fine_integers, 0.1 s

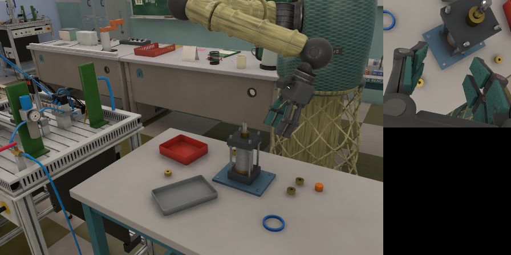R 698 -229 189, 17 -39 -90, -92 -40 0, 64. Base. Camera 1600 -281 607, -88 -21 -43, -21 98 -5
69768,-22920,18857,23825,-15643,5429,6391,0,0,0

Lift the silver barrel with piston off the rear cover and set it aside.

68945,-25939,19625,23075,-15098,6480,6369,-9,2,2
